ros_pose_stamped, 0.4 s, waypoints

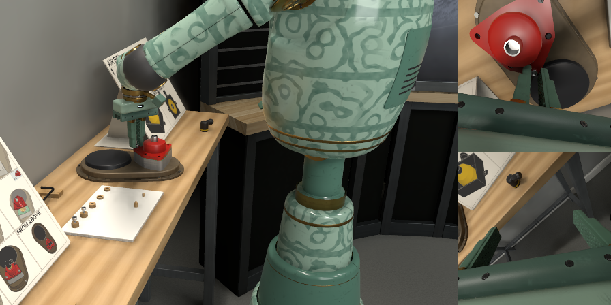R 324 -306 954, 73 29 -62, 4 -92 -39, 110. L 469 167 937, 0 1 -100, 25 97 1, 12. Base. Camera -426 1113 1422, 50 -79 -37, -84 -55 4
right_pose: {position: {x: 0.3238, y: -0.3063, z: 0.9538}, orientation: {x: -0.897, y: 0.062, z: -0.394, w: 0.191}}
right_gripper: {position: 0.1100}
left_pose: {position: {x: 0.4688, y: 0.1669, z: 0.9370}, orientation: {x: 0.126, y: 0.992, z: 0.003, w: 0.001}}
left_gripper: {position: 0.0124}
base: {forward: 0.0000, left: 0.0000, turn_left: 0.000}

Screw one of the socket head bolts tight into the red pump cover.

right_pose: {position: {x: 0.3239, y: -0.3063, z: 0.9538}, orientation: {x: -0.897, y: 0.062, z: -0.394, w: 0.191}}
left_pose: {position: {x: 0.4688, y: 0.1671, z: 0.9374}, orientation: {x: -0.318, y: 0.948, z: 0.001, w: 0.003}}
